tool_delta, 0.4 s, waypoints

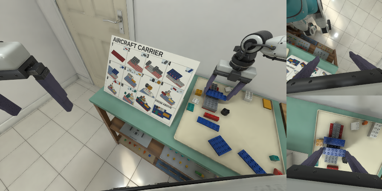R 371 434 372, 0 100 -1, 89 0 -45, 95. L -274 255 169, 0 100 0, -100 0 -9, 128. Base. Camera 499, 0 77 64, 100 0 0

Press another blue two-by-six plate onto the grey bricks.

R504492512500501503489 L500500500
